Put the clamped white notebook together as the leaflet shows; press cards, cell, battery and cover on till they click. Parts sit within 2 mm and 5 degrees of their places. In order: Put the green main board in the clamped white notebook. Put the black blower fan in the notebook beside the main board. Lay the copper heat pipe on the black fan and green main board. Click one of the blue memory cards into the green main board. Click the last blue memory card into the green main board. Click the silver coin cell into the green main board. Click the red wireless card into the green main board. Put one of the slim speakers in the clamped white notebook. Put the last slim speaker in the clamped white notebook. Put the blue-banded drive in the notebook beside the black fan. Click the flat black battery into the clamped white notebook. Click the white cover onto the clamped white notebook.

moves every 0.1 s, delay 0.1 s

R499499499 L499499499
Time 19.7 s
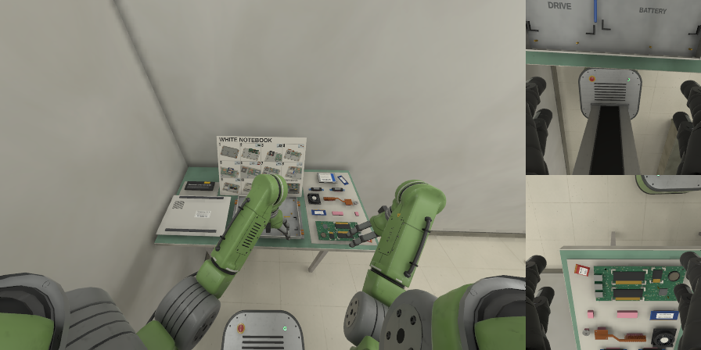C548 R597651308500600500400500501126t518426647i518574647m482574647r482426647e558616249 L506651315500600500600500499126t518574647i518426647m482426647r482574647e463612255

R499497499 L499497499
R499490499e500491500 L499491499e500491500
R499482499e500483500 L499482499e500483500
R500475499e500477500 L499475499e500477500
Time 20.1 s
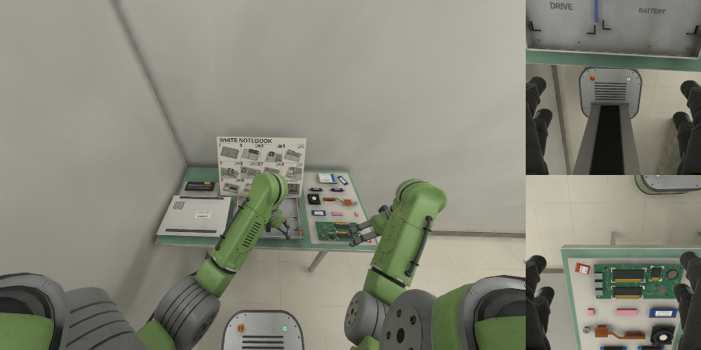C548 R597650308500600500400500501126t518426647i518574647m482574647r482426647e558615249 L505650315500600500600500499126t518574647i518426647m482426647r482574647e463611255

R499473498e500475500 L499474499e500476501
R499475498e500476500 L499476499e500477500
R499477499e500478500 L500477499e500477500
R500479500e500480501 L500479499e500479500
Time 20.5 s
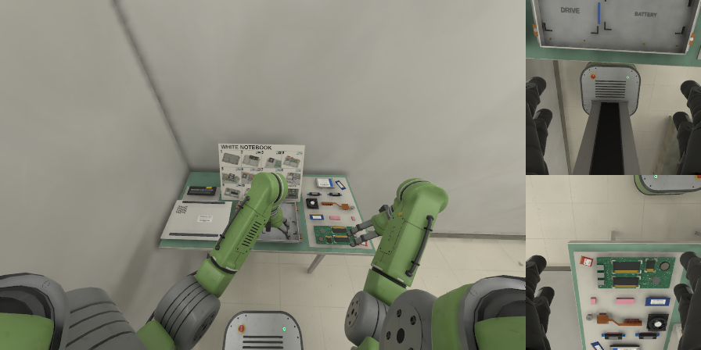C548 R597649308500600500400500501126t518426647i518574647m482574647r482426647e558615249 L506649315500600500600500499126t518574647i518426647m482426647r482574647e464611256

R500484500e500484500 L499484499e499483499
R499492499e499491499 L499492499e499491499
Re500498500
Re500500500 Le500500500
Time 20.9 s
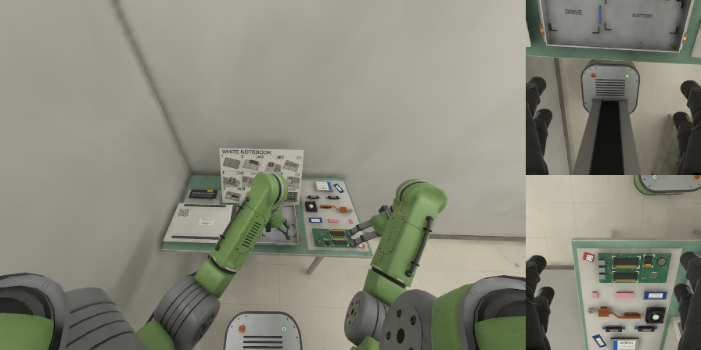C548 R597650308500600500400500501126t518426647i518574647m482574647r482426647e558615249 L506650315500600500600500499126t518574647i518426647m482426647r482574647e463611256

hold
hold
R496506501 L494501500500498500500
R492513503 L489502501500494500500
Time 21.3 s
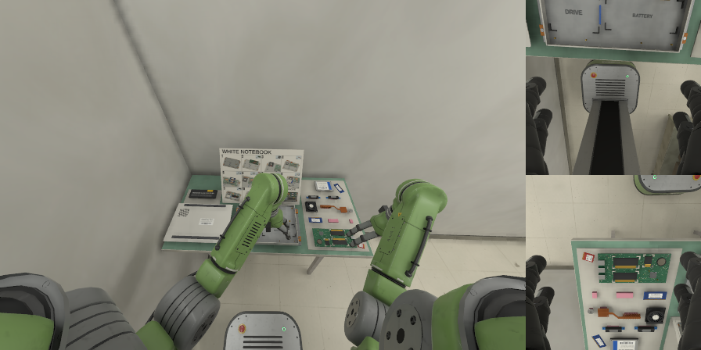C548 R597651309500600500400500501126t518426647i518574647m482574647r482426647e557616249 L505650316500600500600500500126t518574647i518426647m482426647r482574647e463611255

R488521505 L483504502500491500500
R485527507e495514496 L478506503500488500500e496502498
R483531508 L472508504500485500500
R484531508 L469508505501483500500
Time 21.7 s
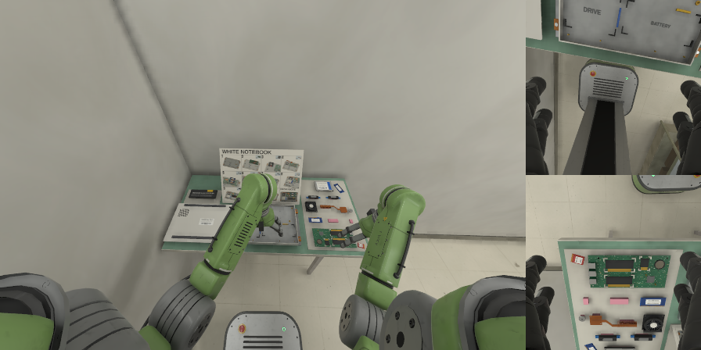C548 R591663312500600499400500501126t518426647i518574647m482574647r482426647e556623248 L496653317500600499598500518126t518574647i518426647m482426647r482574647e460614253

R486527506e496512496 L468509505501482500500
R488522505 L468509505500482500500
R491516504 L468509504500482501500
R494510502 L468509505500482501500
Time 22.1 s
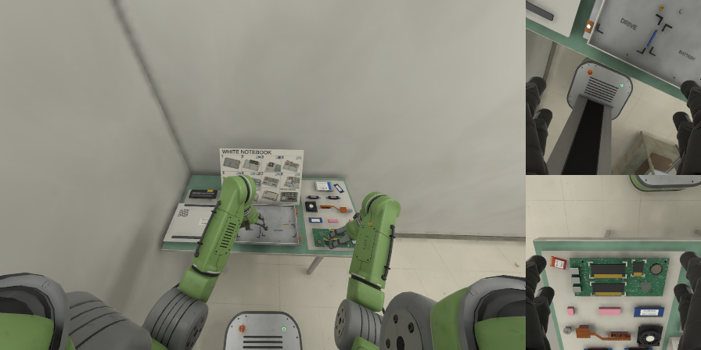C548 R586673315500600499400500501126t518426647i518574647m482574647r482426647e555627247 L482657320500600500590500544126t518574647i518426647m482426647r482574647e456618251

R497504500501500500500 L468509505500482500500
L468509503500482500500
L468509502500482501500
L468509502500482501500
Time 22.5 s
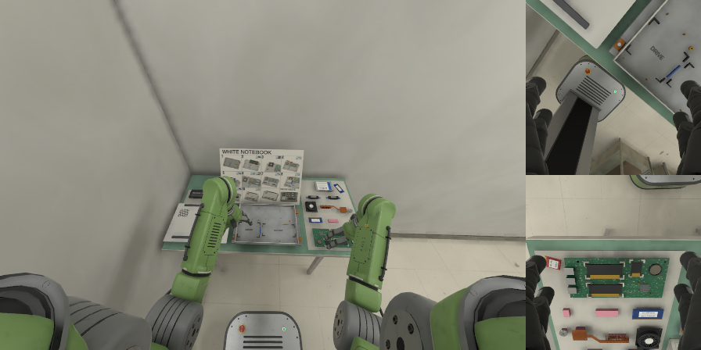C548 R586675315500600500400500501126t518426647i518574647m482574647r482426647e554628246 L468662322501600500575500567126t518574647i518426647m482426647r482574647e454621250

L468509501500482501500
L468509500501482501500
L468509499501482500500
L468509498500483500500
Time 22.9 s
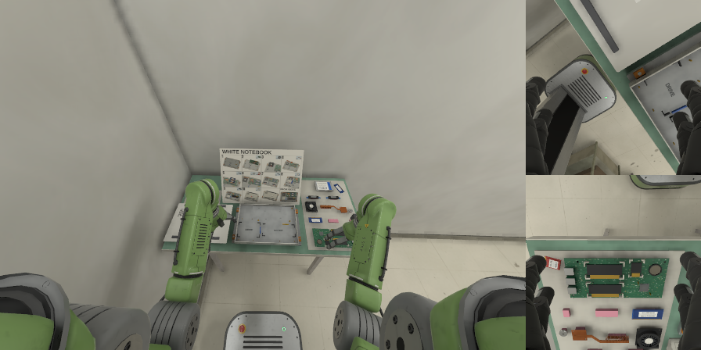C548 R586675315500600500400500501126t518426647i518574647m482574647r482426647e554628246 L454666323501600500553499585126t518574647i518426647m482426647r482574647e452624248

L468509497500483501500
L468509497500482501500
L469509497500482501500
L469509497500483501500
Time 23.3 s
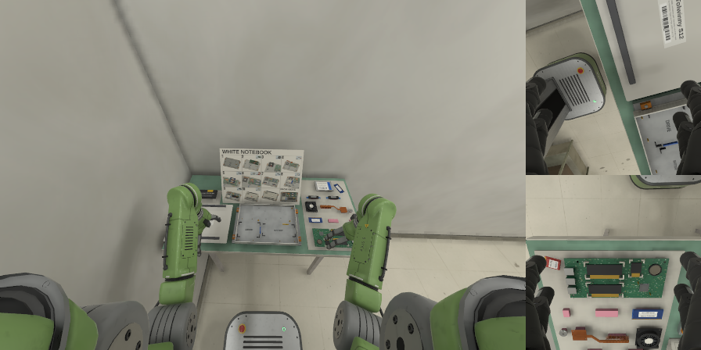C548 R586675315500600500400500501126t518426647i518574647m482574647r482426647e555628247 L441670322500600500529500596126t518574647i518426647m482426647r482574647e451627248

L472508497500484500500
L475507497500486500500
L479506497500489501500
L484504498500491501500
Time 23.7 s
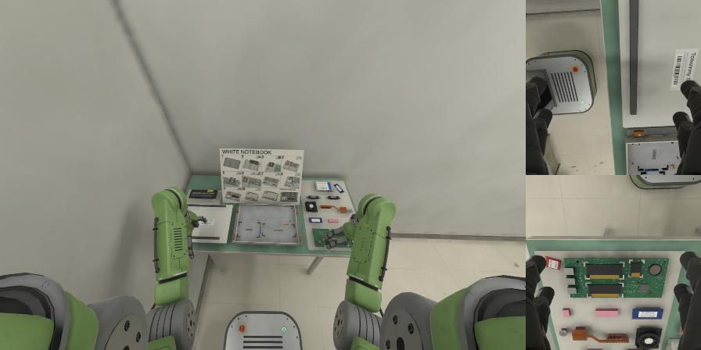C548 R586675315500600500400500501126t518426647i518574647m482574647r482426647e555628246 L430673321500600500508500600126t518574647i518426647m482426647r482574647e449629249

L489503498500493500500
L493501499500496500500
L496500499
hold
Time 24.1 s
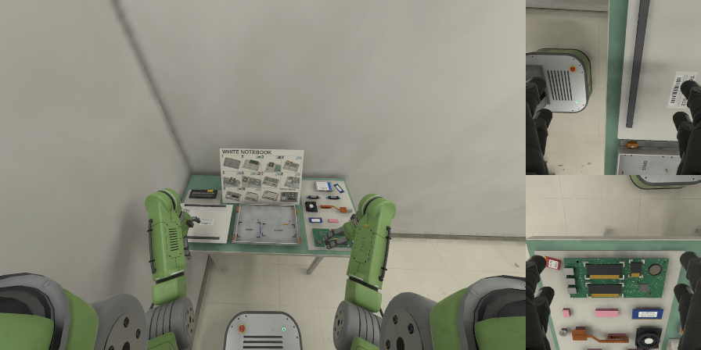C548 R586675315500600500400500501126t518426647i518574647m482574647r482426647e555628246 L426674321501600500501500600126t518574647i518426647m482426647r482574647e448630250

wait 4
R500499498 L500499498
hold
hold
hold
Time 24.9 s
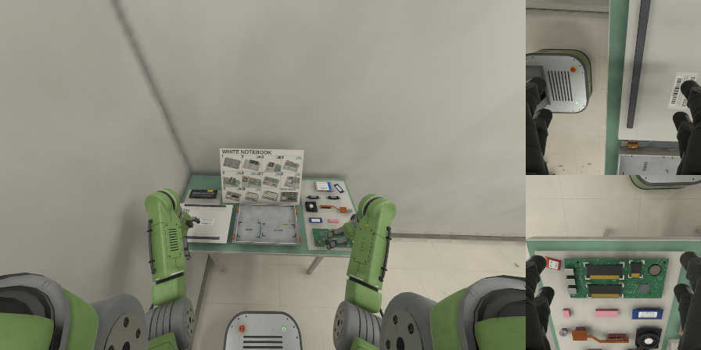C548 R586674315500600500400500501126t518426647i518574647m482574647r482426647e555628246 L426674321500600500501500600126t518574647i518426647m482426647r482574647e449630249

B504500499
B514500496
B526500492
B532499490
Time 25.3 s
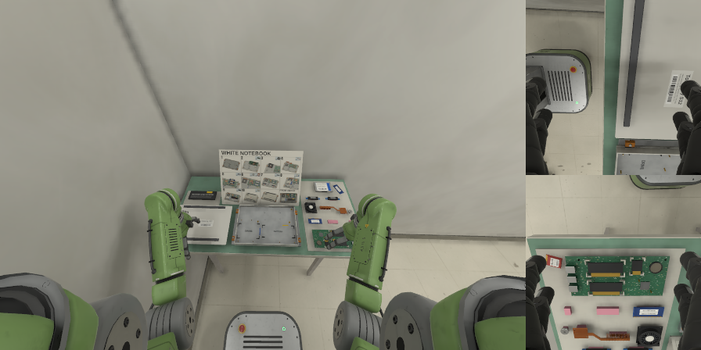C547 R586674316500600501400500501126t518426647i518574647m482574647r482426647e555629250 L426674322500600501501499600126t518574647i518426647m482426647r482574647e449630253

B530499491
L501501504 B520500495
hold
hold
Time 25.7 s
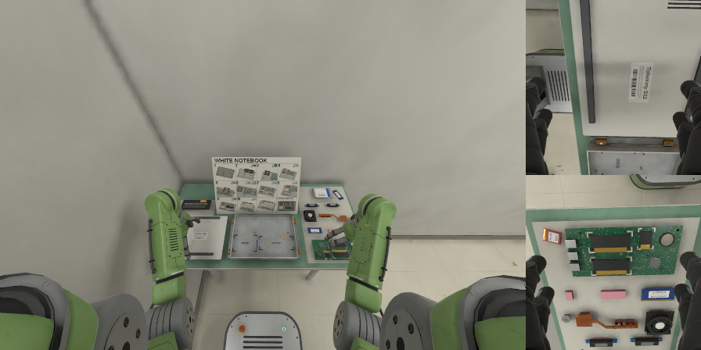C548 R586675312500600499400500501126t518426647i518574647m482574647r482426647e554628241 L426675318500600499502501600126t518574647i518426647m482426647r482574647e448629244

L499495488502499500500
hold
hold
hold
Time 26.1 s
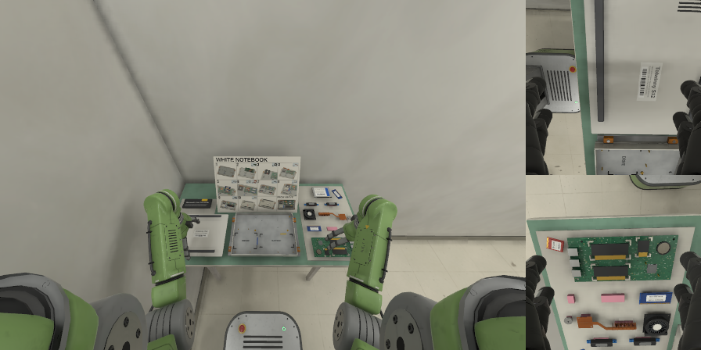C547 R586674316500600501400500501126t518426647i518574647m482574647r482426647e555629249 L426674322500600501501499600126t518574647i518426647m482426647r482574647e449630252

hold
hold
hold
hold
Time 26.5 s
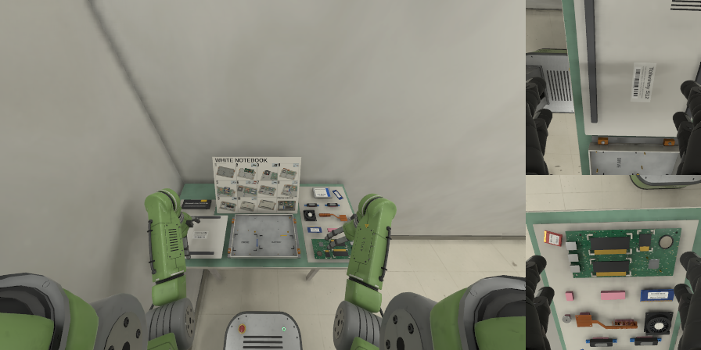C548 R586675314500600500400500501126t518426647i518574647m482574647r482426647e554628245 L426674320500600500501500600126t518574647i518426647m482426647r482574647e449630248

R500499497501497500500t500505500i500495500m500495500r500505500
R500501500501494501500t500510500i500490500m500490500r500510500
R499503501501491501500t500511500i500489500m500489500r500511500
R498504500501488501500t500510500i500489500m500489500r500511500
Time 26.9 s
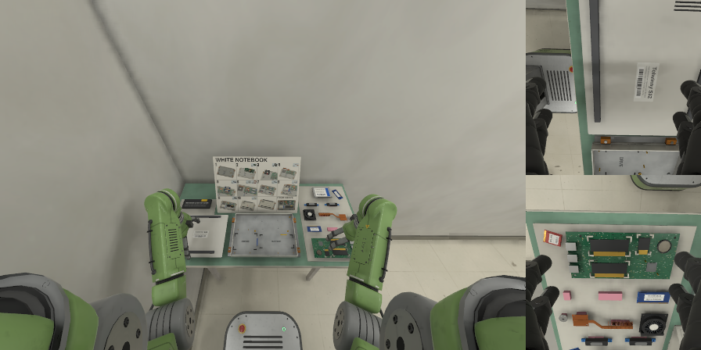C547 R586675315499600501400499493112t518436647i518564647m482564647r482436647e554628246 L426674321500600500501500600126t518574647i518426647m482426647r482574647e449630250

R498505499502485502500t500507500i500489500m500489500r500511500 L500500500
R498505498503483503500t500505500i500489500m500489500r500511500
R498504497503482502500t500505500i500489500m500489500r500511500
R498504497503482502500t500506500i500489500m500489500r500511500
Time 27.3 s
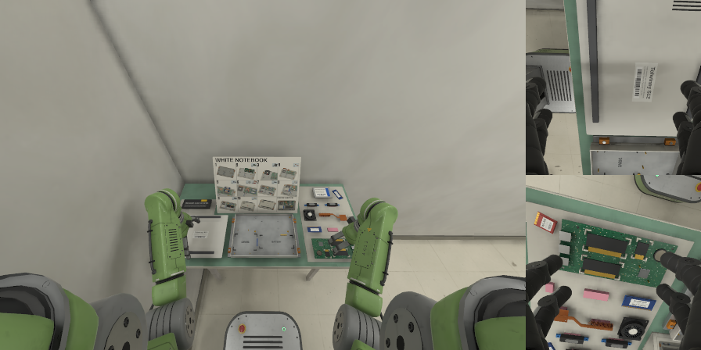C548 R584677315495600504405497468091t518444647i518551647m482551647r482449647e554629244 L426674321500600500501500600126t518574647i518426647m482426647r482574647e449630249

R499505498502482502500t500507500i500489500m500489500r500511500
R498505499502482502500t500508500i500489500m500489500r500511500
R498505499503482503500t500509500i500489500m500489500r500511500
R498505498503483503500t500509500i500488500m500488500r500512500
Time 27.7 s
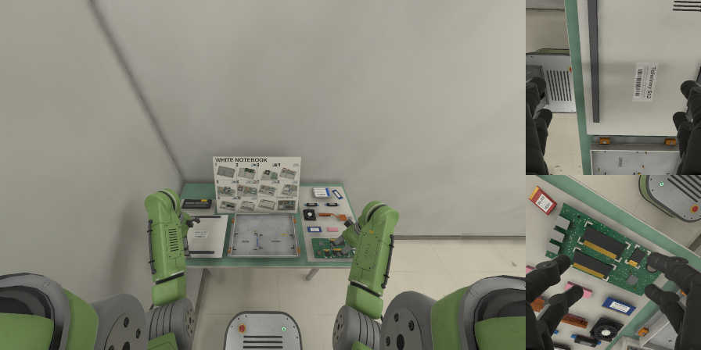C548 R584680315490599505418495443068t518454647i518538647m482538647r482462647e554629244 L426674321500600500501500600126t518574647i518426647m482426647r482574647e449630249

R498505498502483502500t500509500i500488500m500488500r500512500
R498505498502482502500t500510500i500487500m500487500r500513500
R499505498503482502500t500512499i500494499m500494499r500506499
R498504498503482502500t500512499i500494499m500494499r500506499
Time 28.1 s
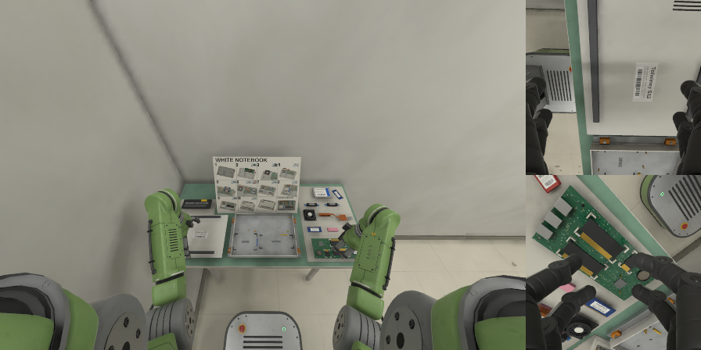C548 R583682314485599506436495424042t518466647i518524647m482524647r482476647e554629244 L426674321500600500501500600126t518574647i518426647m482426647r482574647e449630249

R498505498502482502500t500512500
R498505499502482502500t500510497i500482494m500482494r500518494
R498505499503482503500t500501500i500499500m500499500r500501500
R498505499503482503500t500501500i500500501m500500501r500500501
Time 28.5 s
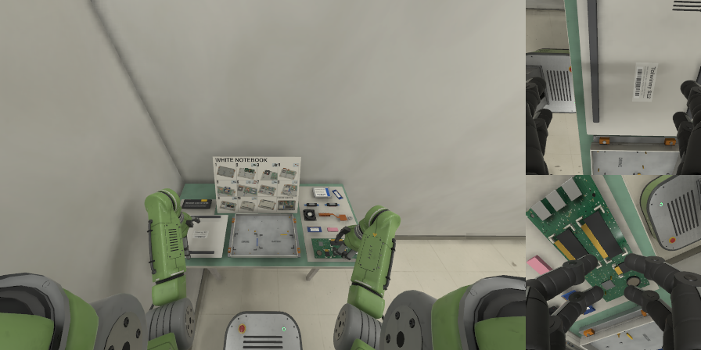C548 R582684314480598504459496409019t518479645i518514644m482514644r482486644e555628245 L426674321500600500501500600126t518574647i518426647m482426647r482574647e449630249

R498505498503483502500t500517494i500482492m500482492r500518492
R498504499503483502500t500500501i500504501m500504501r500496501
R499504499502484502500t500497502i500507502m500507502r500493502
R499503499502486502500
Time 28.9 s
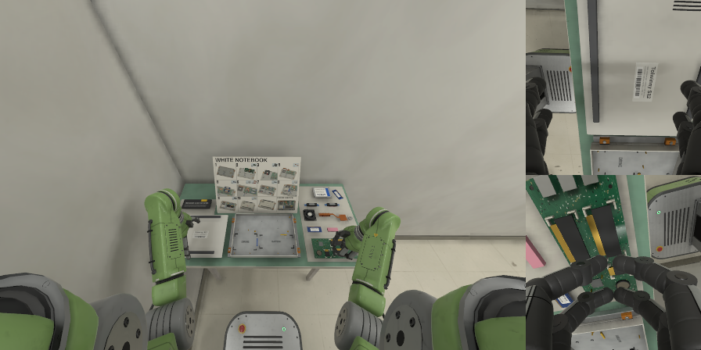C548 R581687314476597502484498401018t518481646i518515645m482515645r482485645e556628247 L426674321500600500501500600126t518574647i518426647m482426647r482574647e449630249

R498504498502488501500
R498505499501491501500
R499505499501494501500
R500505499
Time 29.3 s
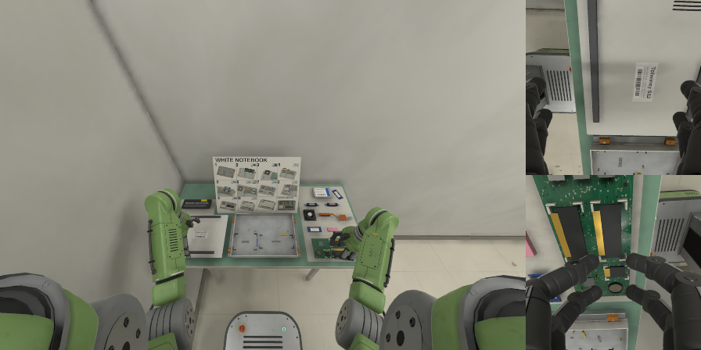C548 R580689314474597501498500400025t518479647i518520646m482520646r482480646e556628247 L426674321500600500501500600126t518574647i518426647m482426647r482574647e449630249

R500504499500499500500
hold
hold
hold
R500504500
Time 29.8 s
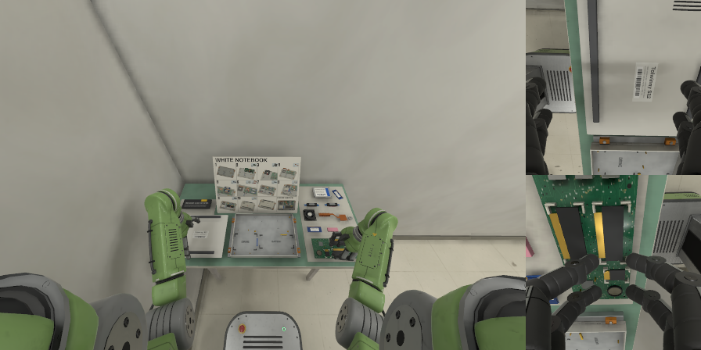C548 R580690314474597500499500400025t518479647i518521646m482521646r482479646e556628247 L426674321500600500501500600126t518574647i518426647m482426647r482574647e449630249

R499508501
R499509501
R500507501
R500506500
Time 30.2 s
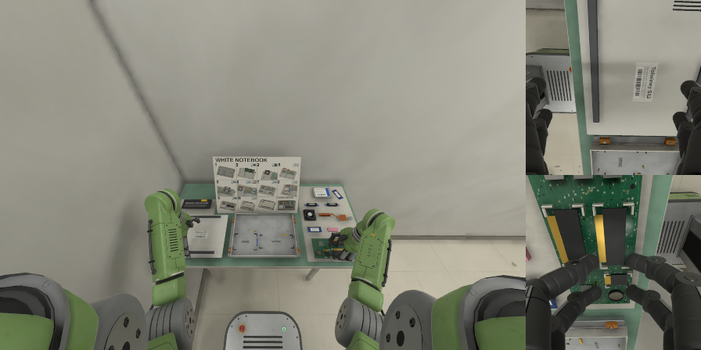C548 R580693314474597500499500400025t518479647i518521646m482521646r482479646e557629248 L426674321500600500501500600126t518574647i518426647m482426647r482574647e449630249

R500504499
R500502499
hold
hold
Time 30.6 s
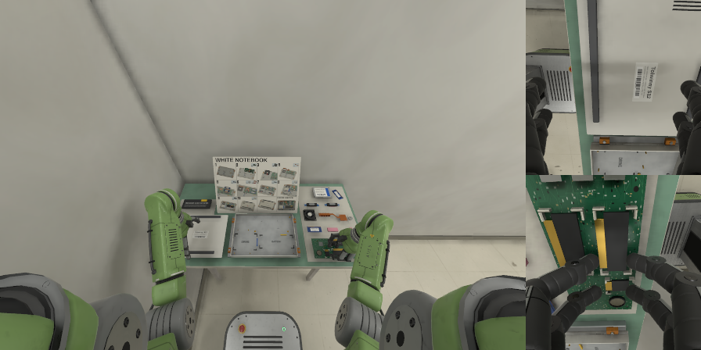C548 R580695314474597500499500400025t518479647i518521646m482521646r482479646e557630248 L426674321500600500501500600126t518574647i518426647m482426647r482574647e449630249

Rt500503500i500498500m500498500r500502500
Rt500505500i500496500m500496500r500504500
Rt500505500i500496500m500496500r500504500
Rt500505500i500496500m500496500r500504500
Rt500505500i500496500m500496500r500504500
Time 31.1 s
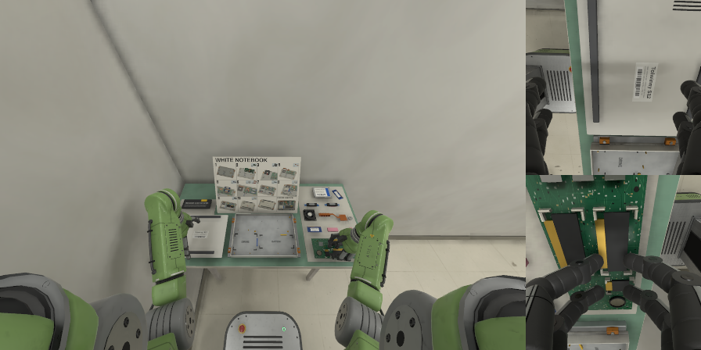C548 R580695314474597500499500400016t518485647i518517646m482517646r482483646e557630248 L426674321500600500501500600126t518574647i518426647m482426647r482574647e449630249

Rt500505500i500496500m500496500r500504500
Rt500505500i500501500m500496500r500504500
Rt500500499i500501500m500496500r500504500
Rt500500499m500496500r500504500
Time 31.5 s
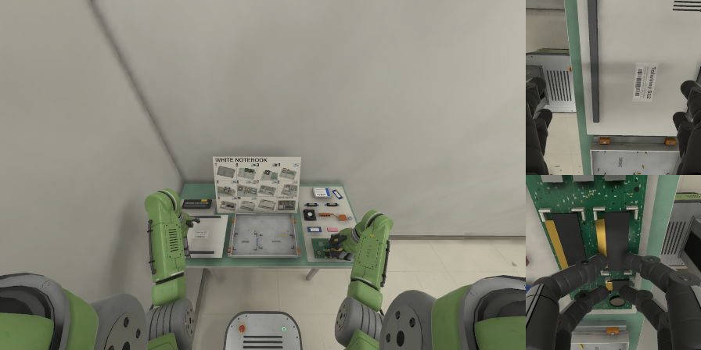C548 R580695315474597500499500400013t518488647i518517647m482512646r482488646e557630248 L426674321500600500501500600126t518574647i518426647m482426647r482574647e449630249

Rm500496500r500504500
Rm500495500r500505500
Rm500495500r500505500
Rm500495500r500505500
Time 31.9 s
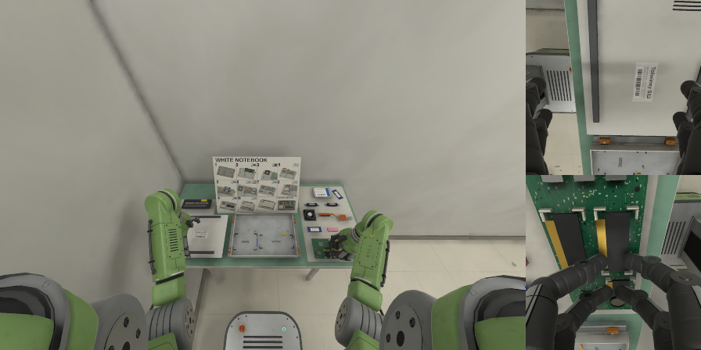C548 R580695314474597500499500400013t518488646i518517647m482507647r482493647e557630248 L426674321500600500501500600126t518574647i518426647m482426647r482574647e449630249

Rt500513495i500480492m500483491r500517491
Rt500522489i500468483m500471481r500529481
Rt500519491i500472487m500476485r500524485
R500499499i500471486
R500494499t500520490i500470485m500475485r500525485
R499488499i500469484m500474484r500526484
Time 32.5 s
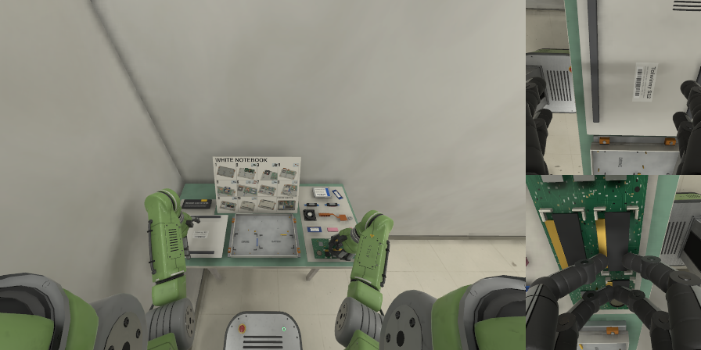C548 R580694314474597500499500400012t518488646i518516647m482505646r482495646e557629248 L426674321500600500501500600126t518574647i518426647m482426647r482574647e449630249

R495481501t500521489m500474483r500526483
R488477504t500522488i500468482m500473482r500527482
R474483510t500526486i500463479m500468478r500532478
R460493516t500529483i500459474m500464473r500536473
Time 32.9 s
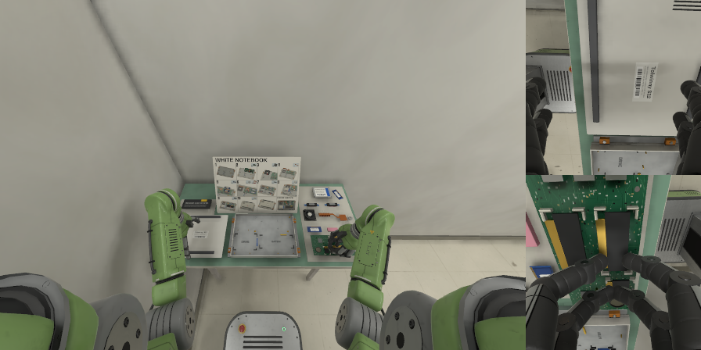C548 R574687317474597500499500400012t518488646i518516647m482505646r482495646e556628248 L426674321500600500501500600126t518574647i518426647m482426647r482574647e448630249

R454498519t500532480i500455469m500461469r500539469
R453499519500500500500t500535477i500451464m500458464r500542464e495502507
R452500519t500536475i500450461m500456461r500544461e495500510
R452500519500500501500
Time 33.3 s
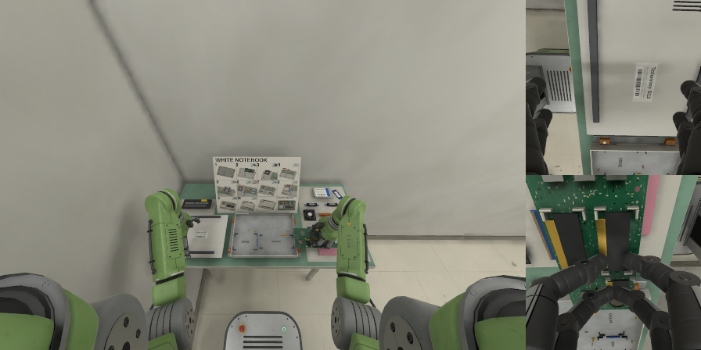C548 R554686325475597499499499400012t519488646i518516647m482504645r482496645e553628250 L426674321500600500501500600126t518574647i518426647m482426647r482574647e449630249

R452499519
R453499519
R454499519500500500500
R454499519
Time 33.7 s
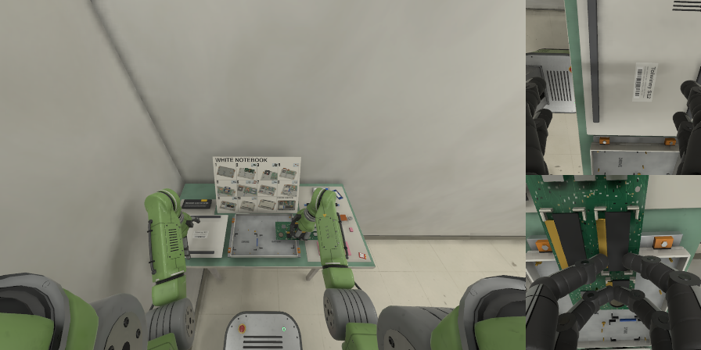C548 R534686334475597499500498400012t519488646i518517647m482504645r482496645e550629258 L426674321500600500501500600126t518574647i518426647m482426647r482574647e449630249

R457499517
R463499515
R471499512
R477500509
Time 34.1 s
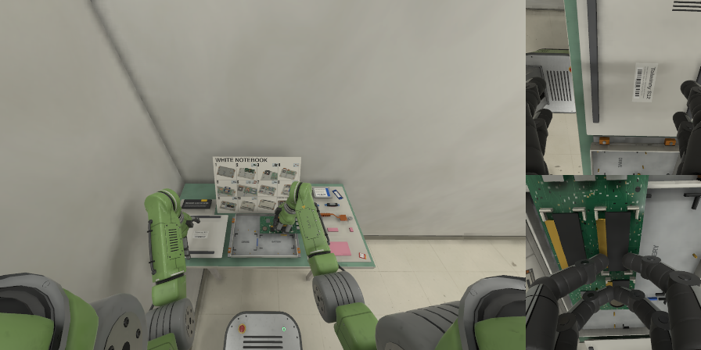C548 R517686341475597498500498400000t518495644i518509644m482504645r482496645e546629265 L426674320500600500501500600126t518574647i518426647m482426647r482574647e449630249

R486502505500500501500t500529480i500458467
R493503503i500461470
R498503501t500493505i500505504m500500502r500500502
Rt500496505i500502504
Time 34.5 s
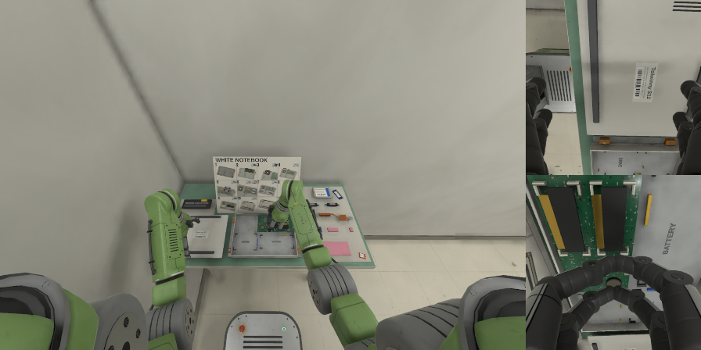C548 R513688343474597498500498400000t519496643i518507644m482505646r482495646e545629268 L426674320500600500501500600126t518574647i518426647m482426647r482574647e449630249

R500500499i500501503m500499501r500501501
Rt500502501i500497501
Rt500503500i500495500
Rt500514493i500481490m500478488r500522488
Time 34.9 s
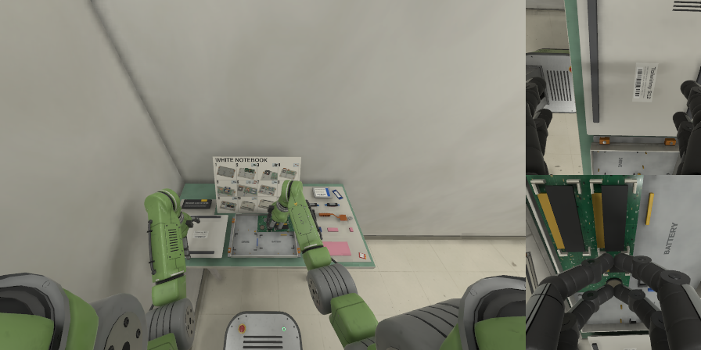C548 R513688343474597498500498400000t519494647i518508647m482507648r482493648e545629268 L426674320500600500501500600126t518574647i518426647m482426647r482574647e449630249

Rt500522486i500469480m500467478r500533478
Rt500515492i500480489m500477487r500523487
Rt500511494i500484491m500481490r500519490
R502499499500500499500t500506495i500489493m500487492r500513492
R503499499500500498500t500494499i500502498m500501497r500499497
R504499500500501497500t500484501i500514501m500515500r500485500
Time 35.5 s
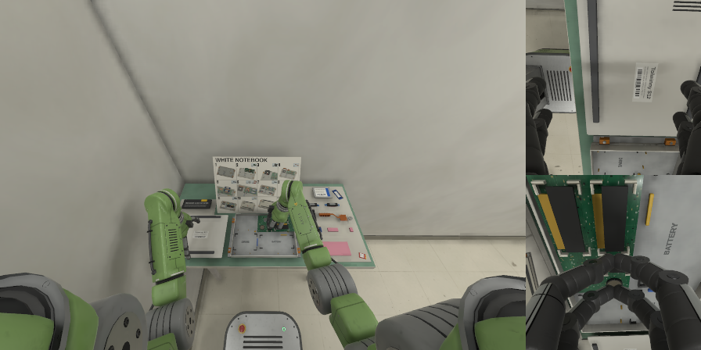C548 R513688343475597498500498400000t519495645i518506645m482505646r482495646e544629268 L426674320500600500501500600126t518574647i518426647m482426647r482574647e449630249

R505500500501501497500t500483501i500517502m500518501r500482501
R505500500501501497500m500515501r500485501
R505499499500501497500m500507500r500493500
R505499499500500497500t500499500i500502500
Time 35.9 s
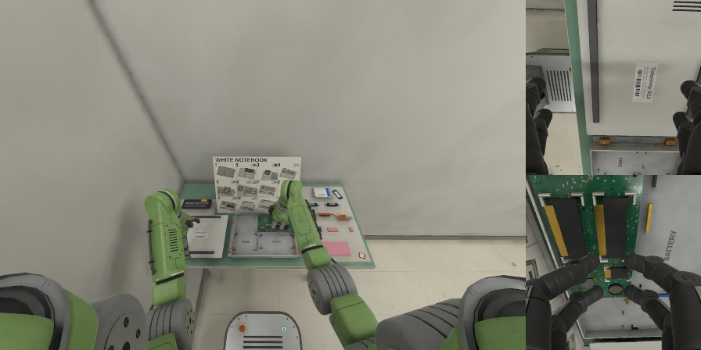C548 R515688343480598499498499400028t519478646i518522647m482522646r482478646e544628268 L426674320500600500501500600126t518574647i518426647m482426647r482574647e449630249

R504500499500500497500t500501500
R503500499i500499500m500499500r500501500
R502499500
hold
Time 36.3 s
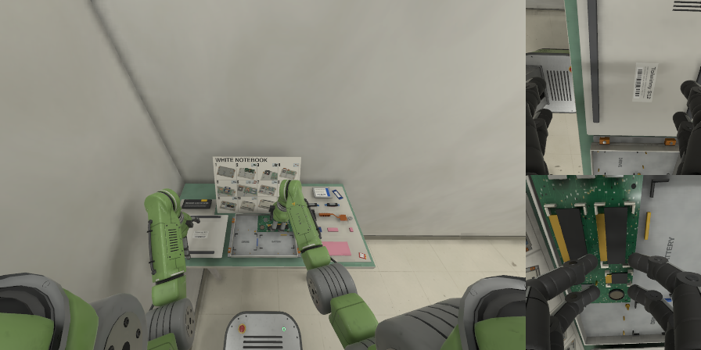C548 R517688343483599499498499400028t519478646i518522647m482522646r482478646e544628268 L426674320500600500501500600126t518574647i518426647m482426647r482574647e449630249

Rt500501500m500499500r500501500
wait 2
R500503499i500499500
R501506498
R501506498
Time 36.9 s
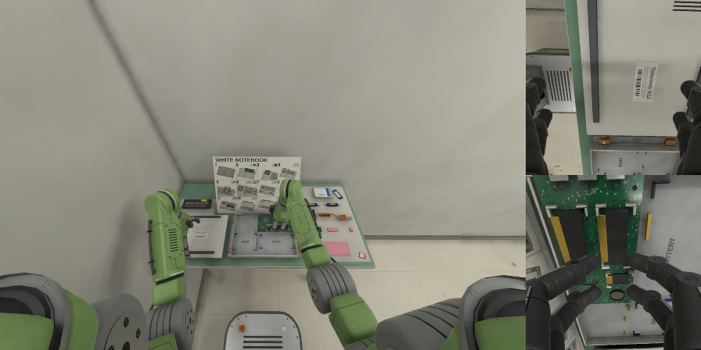C548 R517689343483599499498499400026t519479646i518521647m482521646r482479646e544629268 L426674320500600500501500600126t518574647i518426647m482426647r482574647e449630249

R501505499
R500503500
hold
hold
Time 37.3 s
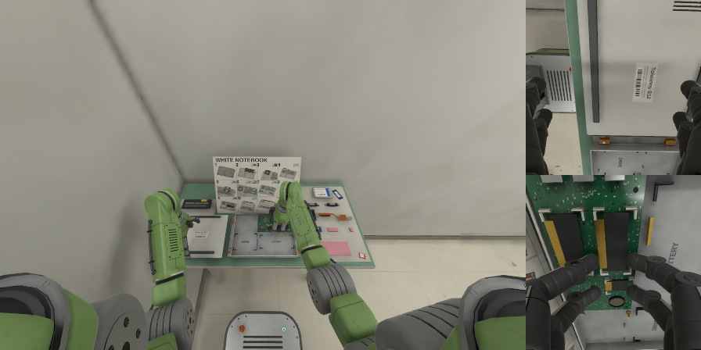C548 R517691343483599499498499400026t519479646i518521647m482521646r482479646e544629268 L426674320500600500501500600126t518574647i518426647m482426647r482574647e449630249

hold
Rt500504501i500495500m500496501r500504501
hold
Rt500505500i500494500m500495500r500505500
Rt500506500i500494500m500494500r500506500
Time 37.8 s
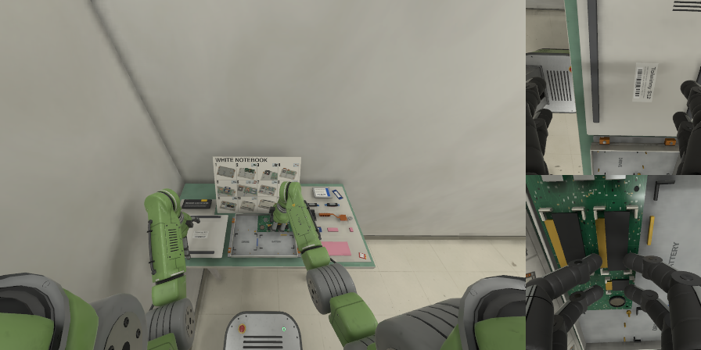C548 R517691343483599499498499400017t519483647i518516647m482518647r482482647e544629268 L426674320500600500501500600126t518574647i518426647m482426647r482574647e449630249

Rt500506500i500494500m500494500r500506500
Rt500505500i500499500m500494500r500506500
Rt500501499m500494499r500506499
Rm500494500r500506500
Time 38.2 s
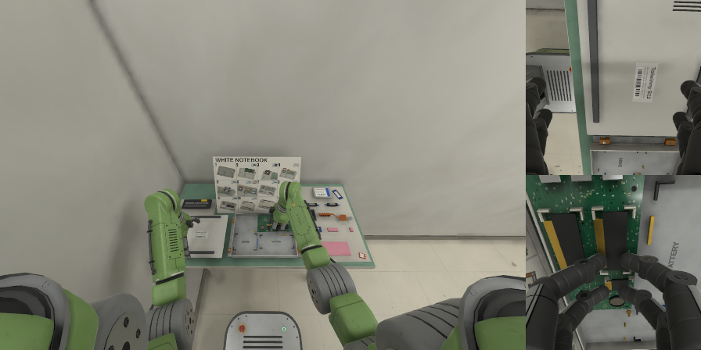C548 R517691343483599499498499400012t519487647i518515648m482511647r482489647e544629268 L426674321500600500501500600126t518574647i518426647m482426647r482574647e449630249

Ri500499499m500495500r500505500
Rm500495500r500505500
Rt500514494i500478490m500482490r500518490
Rt500527485i500461476m500465475r500535475
Rt500537475i500449460m500455459r500545459
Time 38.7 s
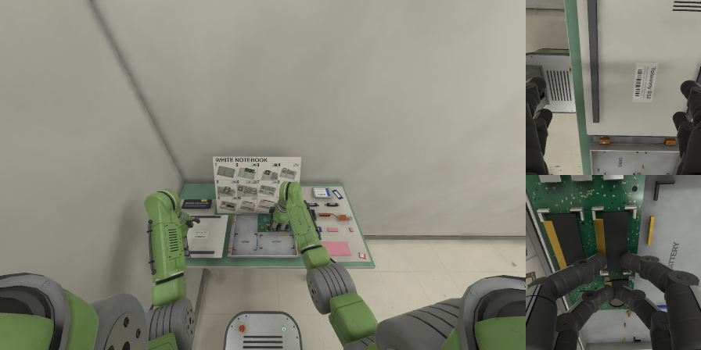C548 R517691343483599499498499400012t519487647i518515647m482505646r482495645e544629268 L426674320500600500501500600126t518574647i518426647m482426647r482574647e449630249

Rm500457461r500543461
hold
hold
hold
hold
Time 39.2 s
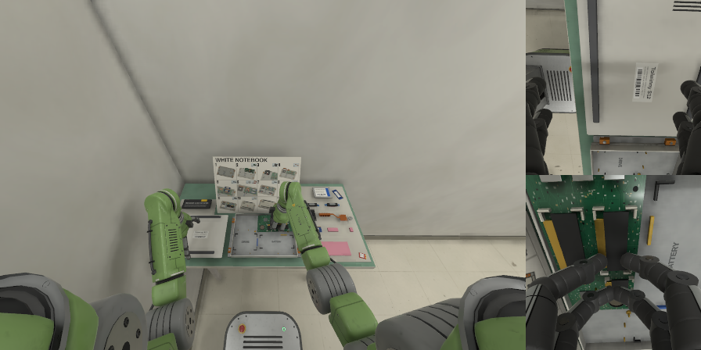C548 R517691343483599499498499400012t519487646i518515647m482504645r482496645e544629268 L426674321500600500501500600126t518574647i518426647m482426647r482574647e449630249

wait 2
R501498499
R501496499
R500494499
R499494499501500501500
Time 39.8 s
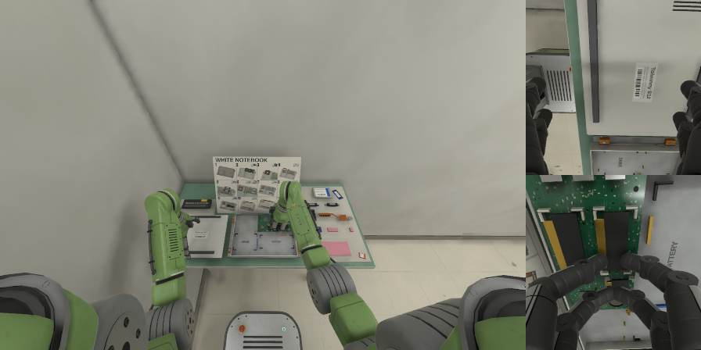C548 R517690343483598499498499400012t519487646i518515647m482504645r482496645e544629268 L426674320500600500501500600126t518574647i518426647m482426647r482574647e449630249

R498496499501500502500
R497497499500500502500
R496498498500500503500
R496499498500500503500
